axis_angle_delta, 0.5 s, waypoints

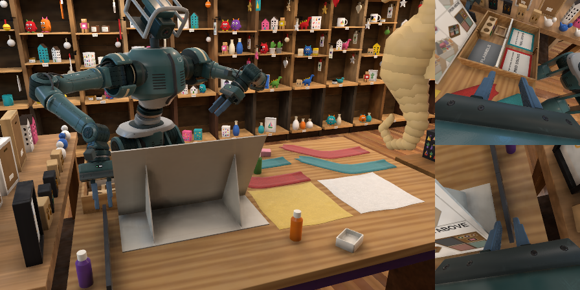R 496 -554 74, 45 -24 -86, -47 -88 0, 24. L 418 -18 238, -30 -69 -66, -92 40 0, 50. Base. Camera 1345 -959 560, -66 68 -33, 72 70 -1

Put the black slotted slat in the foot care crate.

right position: 1.2 -0.6 -2.8
base: 0.0 0.0 0.0
